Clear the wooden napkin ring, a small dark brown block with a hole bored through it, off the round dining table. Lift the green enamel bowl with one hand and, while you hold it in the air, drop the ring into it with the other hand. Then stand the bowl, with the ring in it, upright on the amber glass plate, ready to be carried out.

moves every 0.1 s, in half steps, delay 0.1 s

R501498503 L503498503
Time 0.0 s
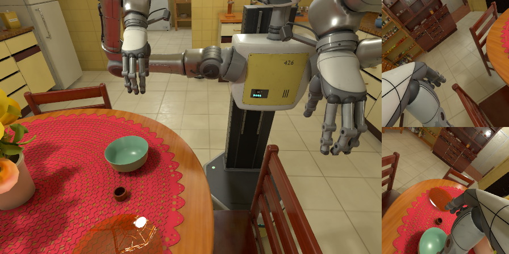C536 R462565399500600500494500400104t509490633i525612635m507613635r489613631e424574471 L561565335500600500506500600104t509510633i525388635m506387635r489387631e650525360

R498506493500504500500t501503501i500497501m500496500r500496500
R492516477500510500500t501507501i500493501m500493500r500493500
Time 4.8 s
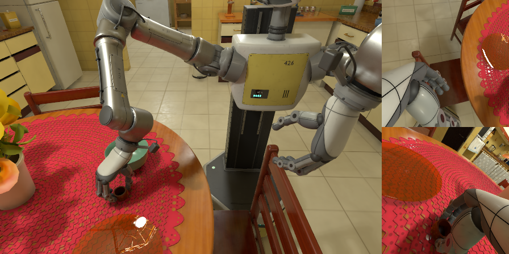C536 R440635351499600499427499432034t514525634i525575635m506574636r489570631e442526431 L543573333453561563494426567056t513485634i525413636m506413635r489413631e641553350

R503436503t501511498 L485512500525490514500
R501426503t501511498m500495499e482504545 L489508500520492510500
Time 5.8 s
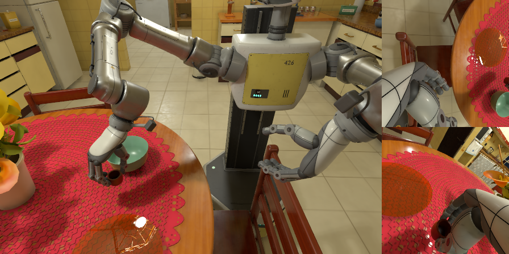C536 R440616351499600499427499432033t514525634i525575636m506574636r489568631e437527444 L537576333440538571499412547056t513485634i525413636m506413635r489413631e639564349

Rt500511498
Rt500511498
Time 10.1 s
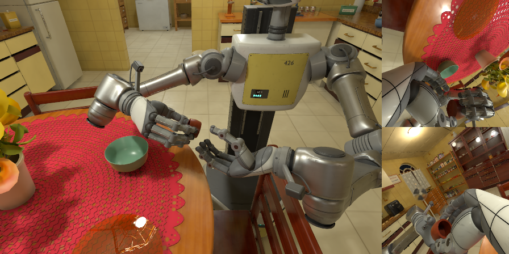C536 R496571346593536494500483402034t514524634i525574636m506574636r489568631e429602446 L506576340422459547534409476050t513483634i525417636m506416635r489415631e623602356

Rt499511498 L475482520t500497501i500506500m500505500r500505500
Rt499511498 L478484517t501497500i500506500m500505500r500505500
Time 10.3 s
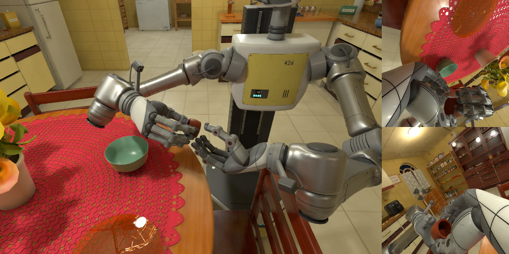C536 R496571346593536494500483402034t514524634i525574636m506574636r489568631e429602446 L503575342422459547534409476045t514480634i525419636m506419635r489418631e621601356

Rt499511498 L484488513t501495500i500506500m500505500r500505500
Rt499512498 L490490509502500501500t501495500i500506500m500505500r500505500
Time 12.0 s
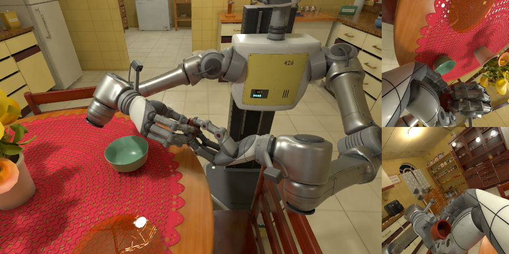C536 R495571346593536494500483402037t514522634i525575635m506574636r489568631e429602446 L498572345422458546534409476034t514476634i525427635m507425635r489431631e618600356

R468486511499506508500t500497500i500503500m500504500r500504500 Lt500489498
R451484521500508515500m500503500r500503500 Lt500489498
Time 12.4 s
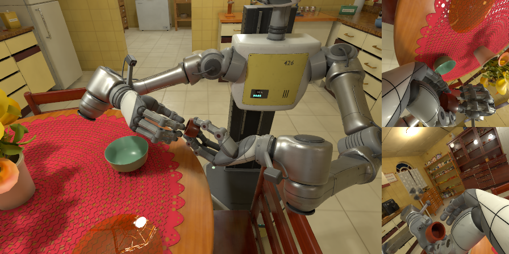C536 R488569348590542490498482402042t514520634i525578635m506578636r489572631e427598450 L499572345422458546534409476034t514476634i525426636m507424635r489431631e618600356

R446510565498516532500t500502500r500507500 Lt500489498
R455520570499516534500 Lt500489498
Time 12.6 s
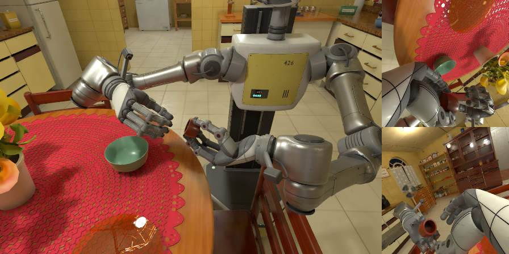C536 R480570353585551484493481402043t514520634i525579635m506580636r489576631e426594458 L499572345422458546534409476034t514476634i525426636m507424635r489431631e618600356

R462528573498516533500 Lt500489498
R466532575497518533500 Lt500489498
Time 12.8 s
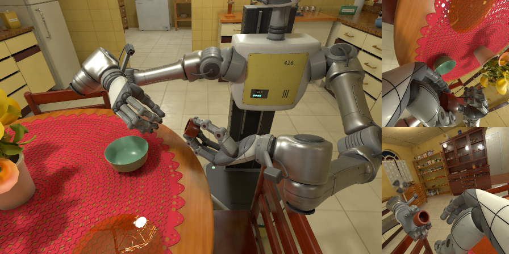C536 R475572360577560479490479403042t514521634i525580635m506580636r489580631e426593467 L499572345422458546534409476034t514475634i525426636m507424635r489431631e618600356

R468532575499518534500 Lt500489498
R468532575499516534500 Lt500489498
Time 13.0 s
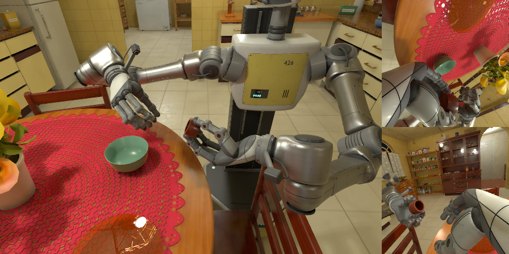C536 R471576367568569473486477404042t514522634i525580635m506580636r489580631e428595476 L499572345422458546534409476034t514475634i525426636m507424635r489431631e618600356

R468532575499516534500e527518578 Lt500489498
R468534575499516534500e533518580 Lt500490498
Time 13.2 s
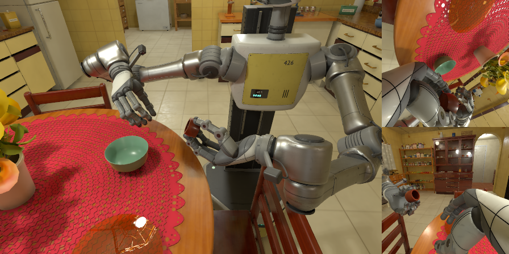C536 R466580375557576469482474405042t514522634i525580635m506580636r489580631e430597485 L499572345422458547534409476034t514475634i525426636m507424635r489431631e618600356

R468534575499516534500 Lt500490498
R468534575499518534500 Lt500489498
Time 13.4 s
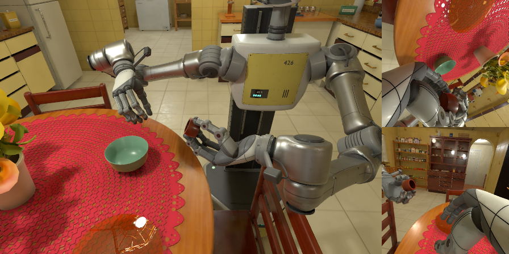C536 R462584382545582465480471406042t514522634i525580635m506580636r489580631e434599494 L499572345422458547534409476034t514476634i525426636m507424635r489431631e618600357

R469536574499518534500 Lt500489498
R469540572499518534500 Lt500490498
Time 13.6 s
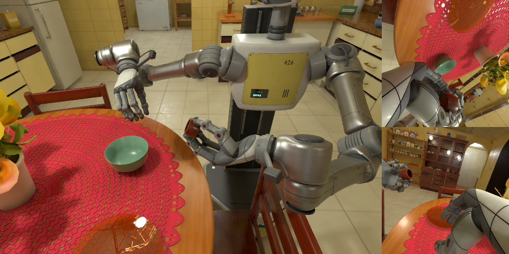C536 R458588390532587462477468408042t514522634i525580635m506580636r489580631e439602502 L499572345422458547534409476034t514476634i525426636m507424635r489431631e618600357

R472550564499516534500 Lt500490498
R474560554499518534500e572532574 Lt500490498
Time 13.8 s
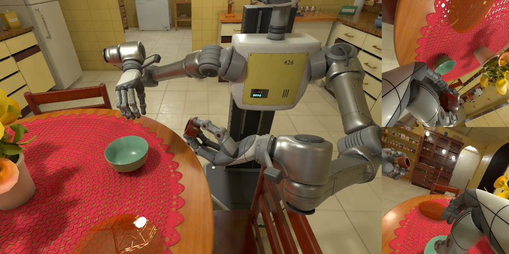C536 R454592397518589459475464410042t514522634i525580635m506580636r489580631e445607510 L499572345422458547534409476034t514476634i525426636m507424635r489431631e618600357

R478566539499516530500e567488587 L502498501t500489498
R486564525499512523500e554468575 Lt499490498
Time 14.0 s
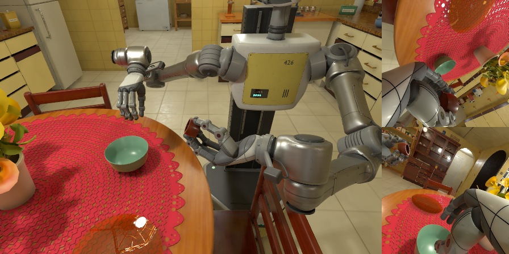C536 R450599403504591458474460412042t514522634i525580635m506580636r489580631e453611517 L499572345422458546534409476034t514476634i525426636m507424635r489431631e618600357

R493554512500508517500e536484544 Lt499490498
R497540501500506511500e520506514 Lt499490498
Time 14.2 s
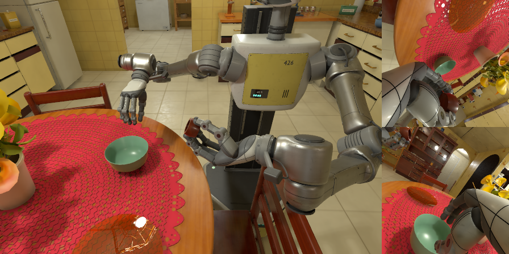C536 R448606406494590458474458413042t514522634i525580635m506580636r489580631e459608526 L499572345422458547534409476034t514476634i525426636m507424635r489431631e618600357

R501528498500504506500 Lt499490498
R501516498500502504500 Lt499490498
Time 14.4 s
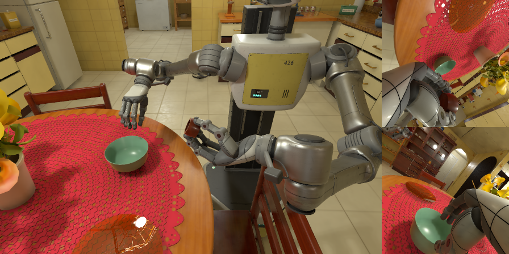C536 R447610406489590458473456414042t514522634i525580635m506580636r489580631e462608529 L499572345422458546534409476034t514476634i525426636m507424635r489431631e618600357

R502508501 Lt499490498
Lt499490498
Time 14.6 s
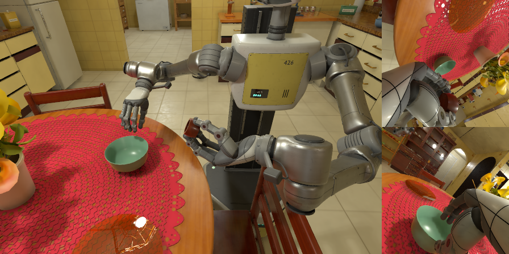C536 R447613405487590458473456414042t514522634i525580635m506580636r489580631e463610529 L498572345422458546534409476034t514476634i525426636m507424635r489431631e618600357

Lt499490498
Lt499490498
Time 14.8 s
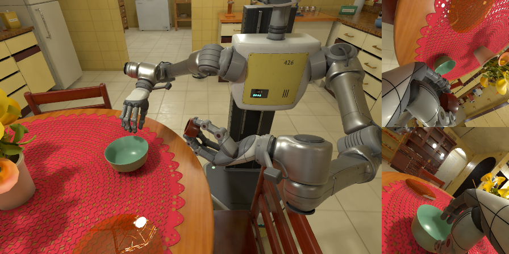C536 R447613405487590458474456414042t514522634i525580635m506580636r489580631e463610529 L499572345422458546534409476034t514476634i525426636m507424635r489431631e618600357

Lt499490498
Lt499490498
R502498501 Lt499490498
Lt499490498
Lt499490498
R504498501 Lt499490498
Lt499490498
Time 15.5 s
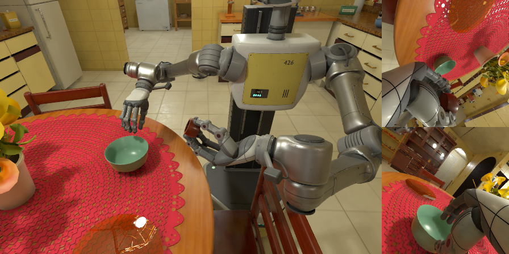C536 R447613405487590458474456414042t514522634i525580635m506580636r489580631e463610528 L499572345422458546534409476034t514476634i525426636m507424635r489431631e618600357

Lt499490498
R502500501t500503500i500498500m500497500r500498500 L504498501497502501500t499490498
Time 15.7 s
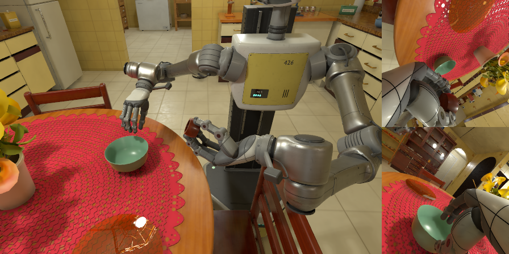C536 R447613405487590458474456414042t514522634i525580635m506580636r489580631e463610528 L499572345422458546534409476034t514476634i525426636m507424635r489431631e618600357

R501514498t501506500i500495500m500494500r500495500 L502500501491504501500t499490498
R500530496r500495500e506506502 L501500498485506500500t499490498
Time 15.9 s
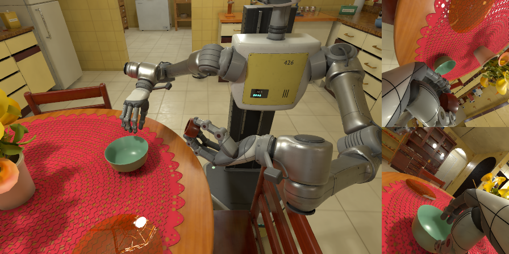C536 R447613405487590458474456414041t514522634i525579635m506580636r489580631e463610528 L499572345422458547534409476034t514476634i525426636m507424635r489431631e618599357

R498542493t501505500i500495500m500494500r500495500e506498507 L499502497476510501500t499490498
R499548491t501504500i500495500m500494500r500495500e504498506 L500504496469514503500t499490498
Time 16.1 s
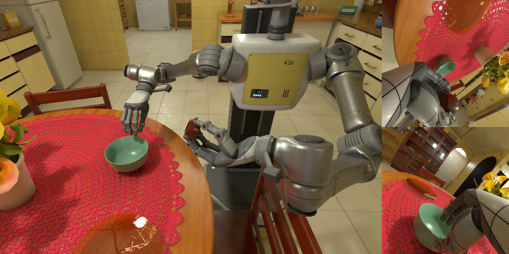C536 R447617404487590458474456414033t515526634i525576635m506575636r489576631e464611528 L499573345423461551534408480034t514476634i525426636m507424635r489431631e617598356

R500544494t501504500i500495500m500494500r500495500e504502501 L500504494467516502500t499490498
R500534496t501504500i500495500m500494500r500495500e502504501 L498504493467516502500t499490498
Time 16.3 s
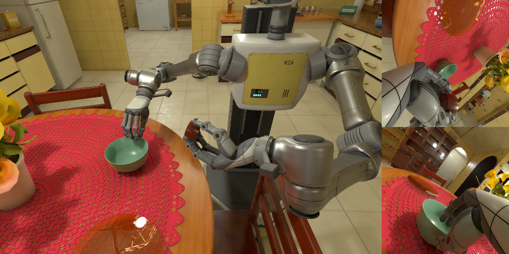C536 R447622403487590458474456414028t515529634i525573635m506572636r489573631e464610529 L498574344427466559534407489034t514476634i525426636m507424635r489431631e615595356

R501522498t501504500i500495500m500494500r500495500e500502500 L498504495465516501500t498490498
R501514498t501504500i500495500m500494499r500495500e499502497 L497504497464516503500t498490498
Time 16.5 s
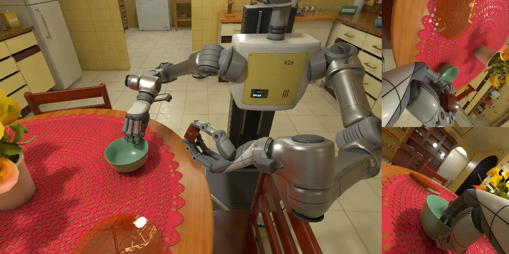C536 R446626403487590458474456414022t515531634i525570635m506568636r489570631e465611529 L498575344431473567534406498034t514476634i525426636m507424635r489431631e612591355

Rt501504500i500495500m500494499r500495500e499502497 L500502496464514503500t498490498
R502500501t501504500i500495500m500494500r500495500 L500502496465514501500t498490498
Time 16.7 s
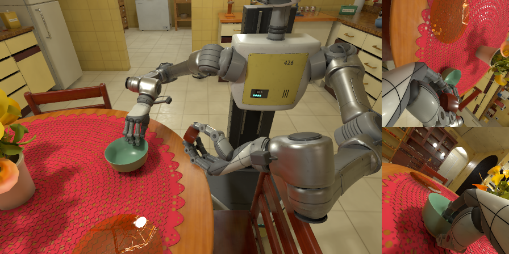C536 R446628402487590458474456414016t516533634i525567636m506564636r489567631e465611529 L498576343435482574535407508034t514476634i525426636m507424635r489431631e610587355

Rt501504500i500495500r500495500 L500502496465516501500t498490498
Rt501504500i500494500m500495500r500494500 L500504496465516501500t498490498
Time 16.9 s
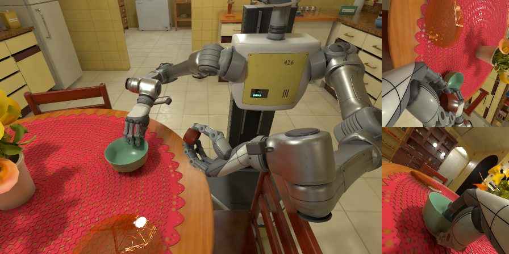C536 R446628402487590458474456414010t516536634i525564636m506561635r489564632e465611529 L498577343439491579537409518034t514476634i525426636m507424635r489431631e608583355

Rt501504500i500494500m500496500r500500499 L497504497466514504500t498490498
Rt500501500m500499500r500498499 L499502497466514504500t498490498
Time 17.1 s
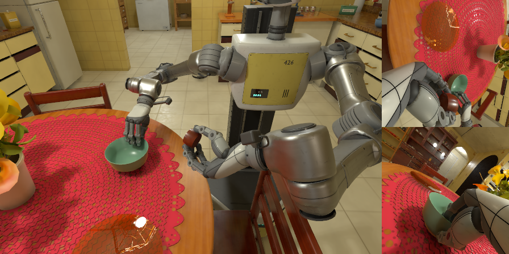C536 R446628402487590458474456414005t516538634i525560636m506558636r489562632e465611529 L498578342444501583539412527034t514476634i525426636m507424635r489431631e606579355

Rt502516494i498492496m500496497r500497499 L499502497465516501500t498490498
Rt504531486i496484492m499492495r500496499 L499502497465516501500t498490498
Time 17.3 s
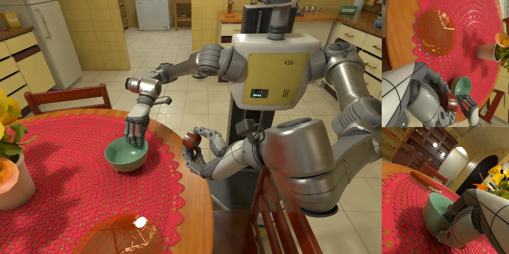C536 R446628402487590458474456414004t516538635i526559636m506557636r489562631e465611529 L498579342449511585542416536034t514476634i525426636m507424635r489431631e604576355

Rt504533484i496483491m499491495r500495498 L498502499464516503500t498490498
R502494501t503529487i497484493 L499504497466514504500t498490498
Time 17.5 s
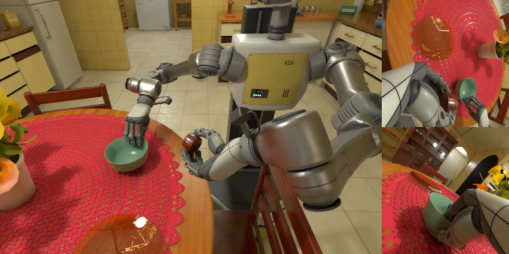C536 R446628402487590458474456414001t517540634i525558635m506557635r489561632e465611529 L497580341454522586544422543034t514476634i525426636m507424635r489431631e603572356

R504474501500498500500t503528488 L501504498467514502500t498490498
R505452498500494500500t503527488i497483492 L500504500465514501500t498490498
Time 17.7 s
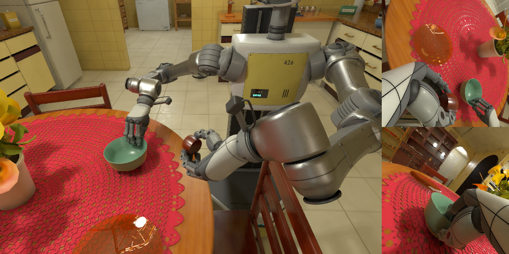C536 R446628402487590458474456414000t517541633i524558635m506556635r489560631e465611529 L497581341458532585548428550034t514476634i525426636m507424635r489431631e602570356

R519428486499488502500t503528488 L499502502464516503500t498490498
R534414468497482501500t502528488 L500504500464516503500t498490498
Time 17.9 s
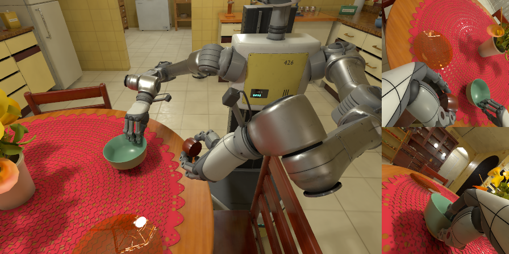C536 R447624402488590458475457413000t517541634i525559635m506556635r489560631e462608529 L497582340463542583551435556034t514476634i525426636m507424635r489431631e602568356

R555432449498476499500t503531485i497480491m500491495 L500506500465516501500t498490498
R570460433498472499500t504535482i497478489m500489494 L500506500467514502500t498490498
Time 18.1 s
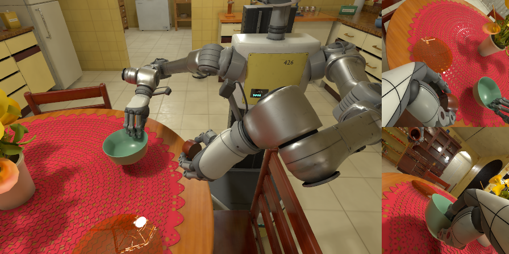C536 R450615399490590457481456412000t517541634i524559635m506556635r489559631e456603525 L497583340467553579556444561034t514476634i525426636m507424635r489431631e602566356

R577480425500470500500t504538479i496476488m500488494r500496499 L499508502466514504500t498490498
R580488422499470502500t504538479r500495498 L499508502464516503500t498490498
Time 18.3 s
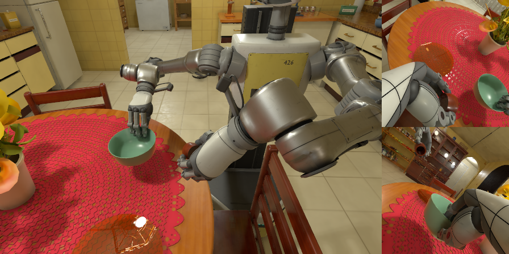C536 R457611392495590457489456411000t517541633i525559635m506556635r489560631e448600518 L497584340471562573559451564034t514476634i525426636m507424635r489431631e602564356

R580492424497470501500t504537480 L501508503465516501500t498490498
R580492424498470499500t504537480r500494498 L501508503467516502500t498490498
